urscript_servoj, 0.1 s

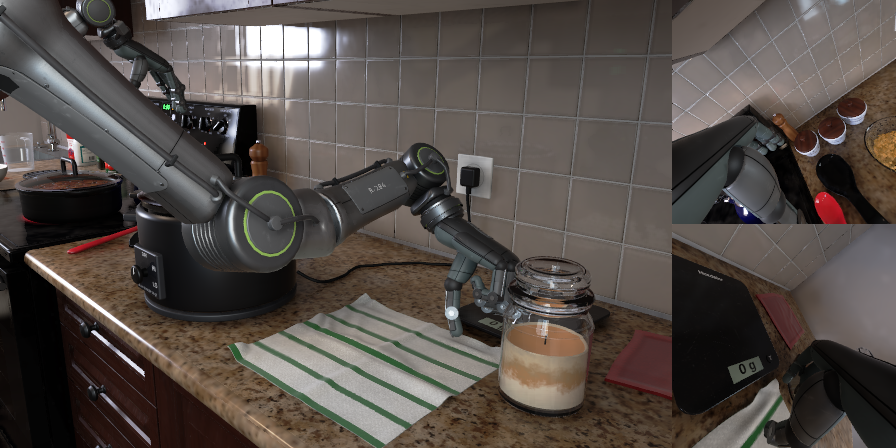R joints 40 12 59 -30 -98 60, 718 -423 39, -26 -16 -95, 40 -91 4, 40, tips 18 16 148, 18 95 149, 8 52 89, -12 48 79, -25 46 71. L joints 34 52 99 48 -91 16, 689 497 307, 0 0 -100, -100 0 0, 114, tips 18 13 147, 25 -124 148, 5 -124 149, -15 -125 145, -33 -123 122. Torso joints 928. Camera 37 -846 403, 66 71 -26, 73 -68 0
servoj([0.6954, 0.2027, 1.0373, -0.5274, -1.7019, 1.0468]) # right
rq_move(165) # right
set_thumb([0.018, 0.016, 0.148]) # right
set_index([0.018, 0.095, 0.149]) # right
set_middle([0.008, 0.052, 0.089]) # right
set_ring([-0.012, 0.048, 0.079]) # right
set_little([-0.025, 0.046, 0.071]) # right
servoj([0.5860, 0.9045, 1.7199, 0.8396, -1.5884, 0.2758]) # left
rq_move(0) # left
set_thumb([0.018, 0.013, 0.147]) # left
set_index([0.025, -0.124, 0.148]) # left
set_middle([0.005, -0.124, 0.149]) # left
set_ring([-0.015, -0.125, 0.145]) # left
set_little([-0.033, -0.123, 0.122]) # left
set_torso([0.928])

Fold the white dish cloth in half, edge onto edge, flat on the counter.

servoj([0.6009, 0.2004, 1.2649, -0.5203, -1.7137, 0.8877]) # right
rq_move(191) # right
set_thumb([0.018, 0.025, 0.148]) # right
set_index([0.018, 0.088, 0.149]) # right
set_ring([-0.012, 0.048, 0.078]) # right
set_little([-0.025, 0.047, 0.071]) # right
servoj([0.5852, 0.9055, 1.7226, 0.8405, -1.5889, 0.2774]) # left
